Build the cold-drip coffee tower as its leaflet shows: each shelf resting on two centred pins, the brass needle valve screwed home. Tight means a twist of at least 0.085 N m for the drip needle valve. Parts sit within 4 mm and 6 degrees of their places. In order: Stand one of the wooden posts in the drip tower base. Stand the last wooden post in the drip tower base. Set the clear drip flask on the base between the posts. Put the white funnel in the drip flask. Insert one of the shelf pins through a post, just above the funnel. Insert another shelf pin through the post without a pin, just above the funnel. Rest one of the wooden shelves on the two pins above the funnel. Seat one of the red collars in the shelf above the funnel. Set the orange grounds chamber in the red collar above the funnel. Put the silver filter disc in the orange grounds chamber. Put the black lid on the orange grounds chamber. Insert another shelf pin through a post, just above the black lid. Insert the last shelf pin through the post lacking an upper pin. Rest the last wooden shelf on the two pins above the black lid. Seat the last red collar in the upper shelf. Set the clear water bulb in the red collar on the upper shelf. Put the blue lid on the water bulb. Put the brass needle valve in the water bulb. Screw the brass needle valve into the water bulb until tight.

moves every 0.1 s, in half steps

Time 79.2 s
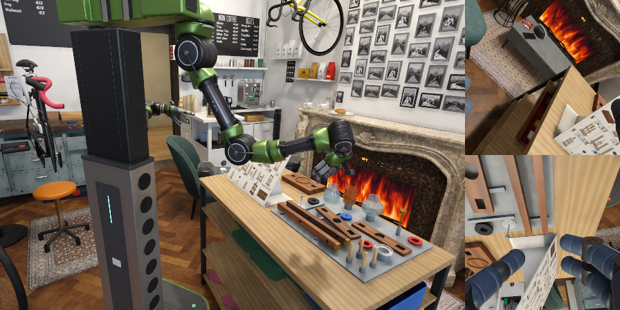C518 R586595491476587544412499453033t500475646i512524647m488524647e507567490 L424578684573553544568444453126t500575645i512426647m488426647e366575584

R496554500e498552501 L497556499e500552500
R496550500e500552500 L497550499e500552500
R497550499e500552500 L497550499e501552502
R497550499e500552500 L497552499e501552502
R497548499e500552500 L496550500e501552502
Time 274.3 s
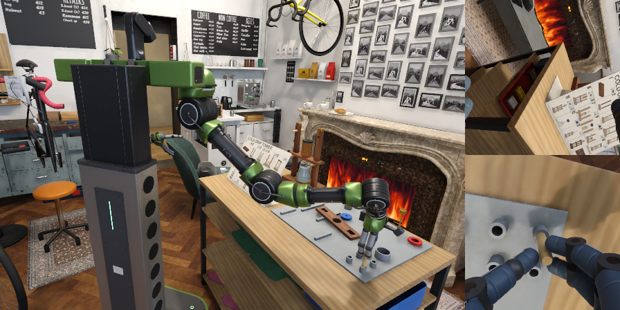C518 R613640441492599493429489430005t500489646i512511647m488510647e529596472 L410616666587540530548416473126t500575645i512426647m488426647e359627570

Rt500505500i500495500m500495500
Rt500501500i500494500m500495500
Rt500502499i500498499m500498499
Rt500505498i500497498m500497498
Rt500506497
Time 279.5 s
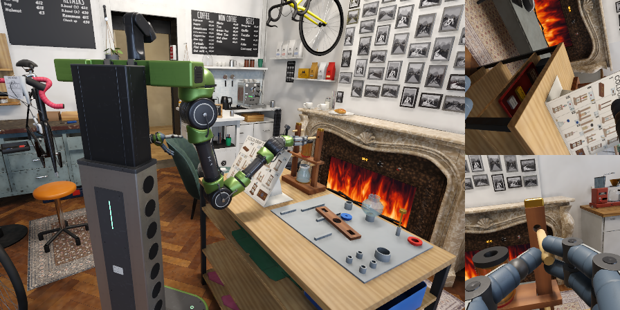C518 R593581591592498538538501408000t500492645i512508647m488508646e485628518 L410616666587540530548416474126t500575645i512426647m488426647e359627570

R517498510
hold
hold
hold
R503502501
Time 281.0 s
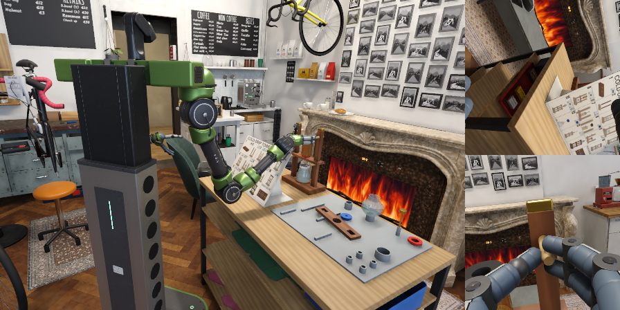C518 R606582598592499539539500408000t500492646i512508647m488508646e495625523 L410616666587540530548416473126t500575645i512426647m488426647e359627570

R521498509
hold
hold
hold
hold
R497500499
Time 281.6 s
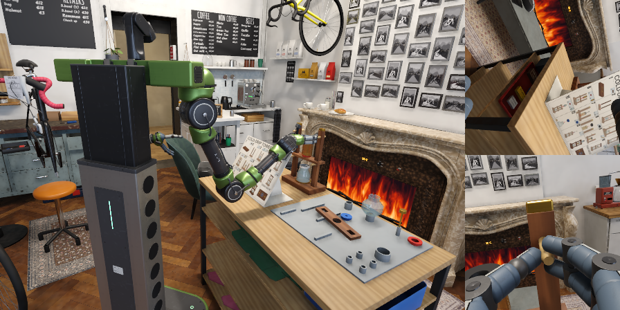C518 R608582599592499539539500408000t500491646i512508647m488508646e497624524 L410616666587540530548416473126t500575645i512426647m488426647e359627570

R495500498
R491498495t500504498
R491498495m500496499
R491498493m500497499
R491498493t500503499i500497499
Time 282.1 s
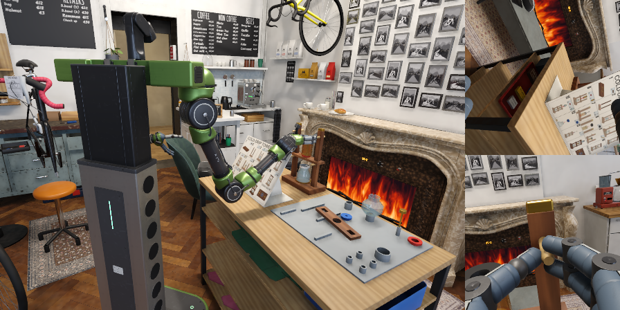C518 R607582599592499539539500408000t500491645i512508647m488508647e496624524 L410616666587540530548416473126t500575645i512426647m488426647e359627570

Rt500500499i500500499m500501499
R497498497501500502500t500492500i500507500m500508500
Rt500488500i500511500m500512500
R497498499500500500500t500488500i500512500m500512500
Rt500493500i500510500m500510500
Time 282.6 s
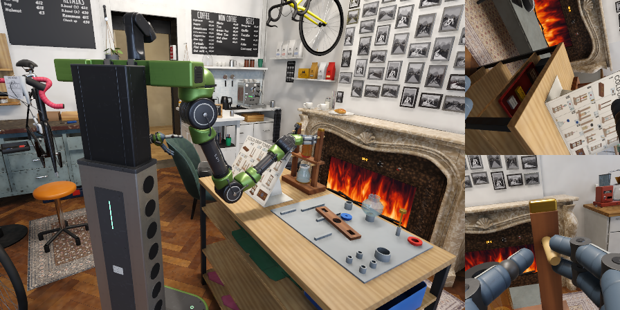C518 R606582598592500539539501408019t500481645i512517647m488517646e496624524 L410616666587540530548416473126t500575645i512426647m488426647e359627570

R494498496m500505500
R485498489i500501500m500501500
R472498483
R466498475
R469498471i500499500m500499500
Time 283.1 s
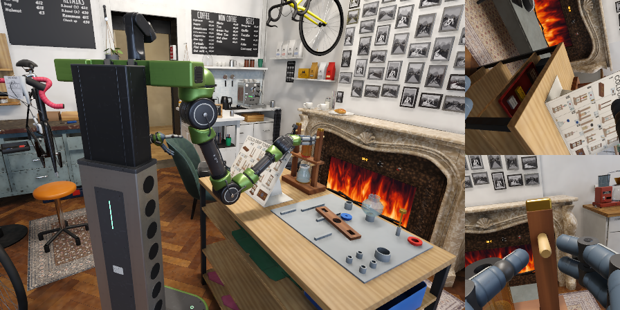C518 R602582596592499539539501408026t500479645i512521647m488521646e493626522 L410616666587540530548416473126t500575645i512426647m488426647e359627570

R487498467
R504498466
R514498471
R515498479
R513498489
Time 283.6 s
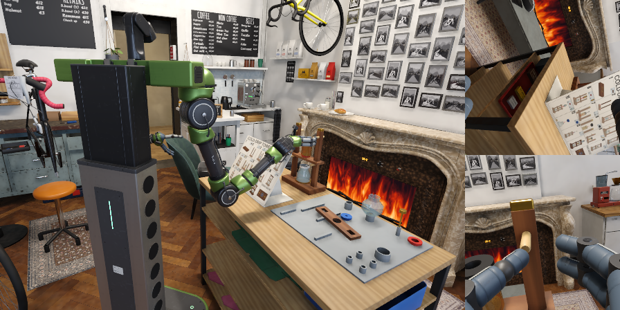C518 R602582590592499539539501408025t500479645i512521647m488521646e491626520 L410616666587540530548416473126t500575645i512426647m488426647e359627570

R510498498
R510498503
R510498504
R510498504
R508498503
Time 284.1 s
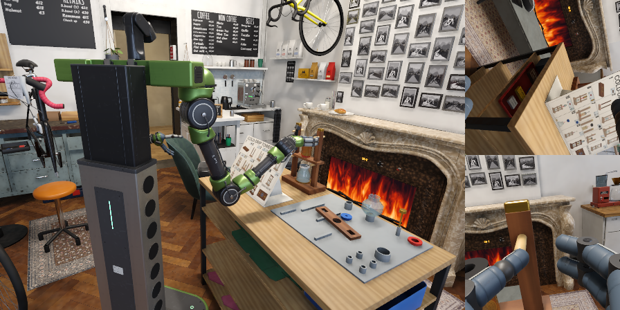C518 R605582590592499539539501408025t500479645i512521647m488521646e493626520 L410616666587540530548416473126t500575645i512426647m488426647e359627570

R505498502
hold
hold
hold
R480498488
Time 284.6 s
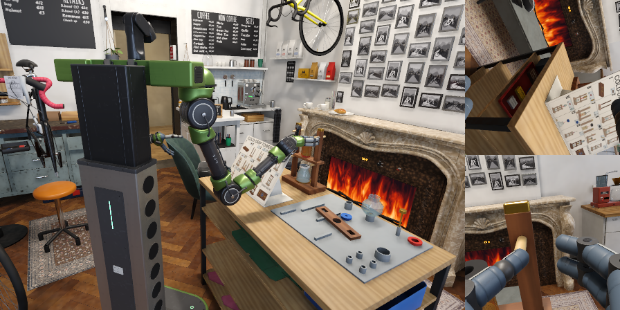C518 R606582591592499539539501408025t500479645i512521647m488521646e494625521 L410616666587540530548416473126t500575645i512426647m488426647e359627570

R463498476t500495500i500504500m500504500
R446498455502502506500t500487500i500513500m500513500
R443496437506504510500t500479500i500521500m500521500
R450498423510508520500t500480500i500521500m500521500
R465502417514512529500m500514500
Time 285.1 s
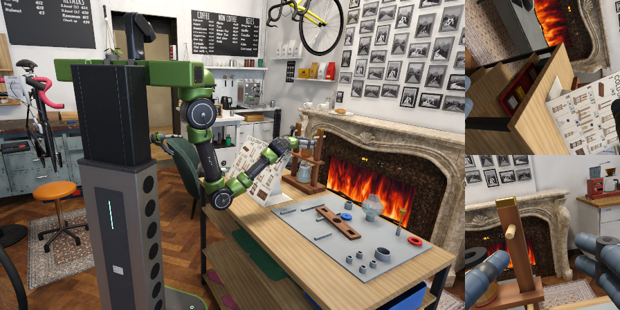C518 R596582579593505536536507407066t500458646i512541647m488541647e485628516 L410616666587540530548416473126t500575645i512426647m488426647e359627570

R482508421517518536500
R491514428515520539500
R499518434515522539500i500501500
R503520436515522537500
R505524438515524537500
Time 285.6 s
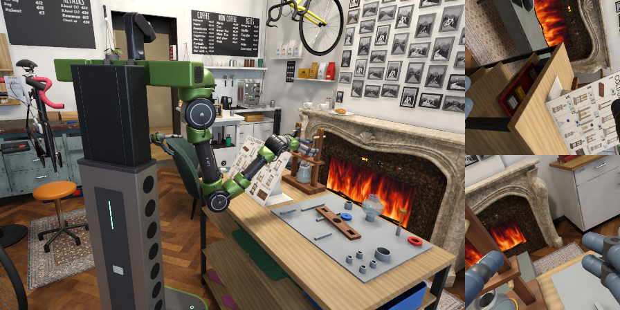C518 R595586564593529524517526405074t500454646i512545647m488545646e483629513 L410616666587540530548416474126t500575645i512426647m488426647e359627570

R508526439513526538500
R511528442513526538500
R515530445512526536500
R515530447510526537500
R517532446510528537500
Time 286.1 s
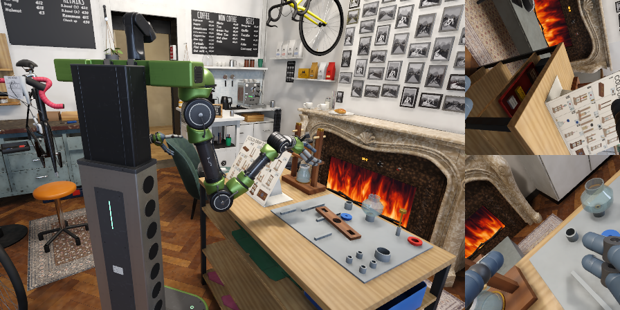C518 R598593552584552511490535407074t500454645i512545647m488545646e486628513 L410616666587540530548416473126t500575645i512426647m488426647e359627570

R518534448510528537500
R519534450510528537500
R519536451508528538500
R522536453508528536500
R522538453508528536500
